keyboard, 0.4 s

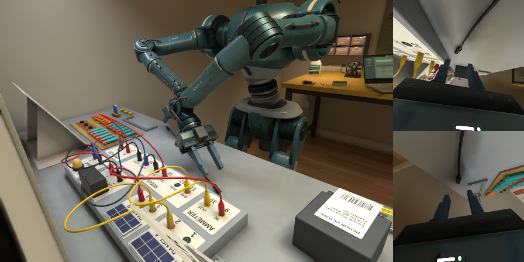R -145 341 969, -46 63 63, -81 0 -59, 40. L 19 341 537, 40 65 -65, 85 0 52, 40. Base. Camera 397, -3 39 92, 100 7 0

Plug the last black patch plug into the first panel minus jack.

R> a4 f6 w2 x12 L> d1 r1 s7 q1 x12
